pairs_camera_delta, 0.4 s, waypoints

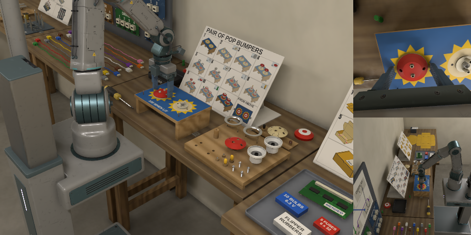R -55 -107 1581, -1 85 52, 65 41 -64, 81. Base. Camera 821, 1 -85 -53

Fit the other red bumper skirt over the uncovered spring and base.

position x=+23 y=-5 z=-34 rotation rx=+0.1 ry=+0.0 rz=+0.1 | base forward=+0 left=+0 turn_left=+0.0
